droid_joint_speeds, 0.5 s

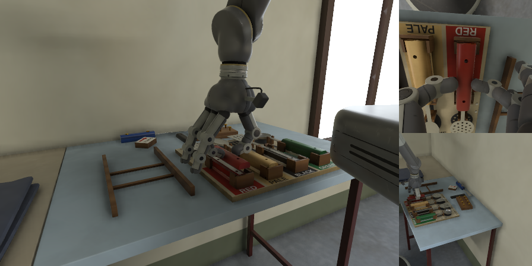R joints -38 19 8 132 -7 33 -79, 327 295 61, -3 6 -100, -41 91 7, 21, tips 0 -24 158, 30 95 176, 0 20 160, -30 94 176. Torso joints 718. Camera -166 371 248, 97 -2 -26, -3 -100 -2

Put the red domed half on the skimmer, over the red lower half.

[-0.03, 0.03, -0.01, -0.01, -0.02, -0.01, 0.04, 0.96, 0.000, 0.000, 0.000, 0.000, 0.000, 0.000, 0.000, 0.000, 0.000, 0.000, 0.000, 0.000, 0.000]
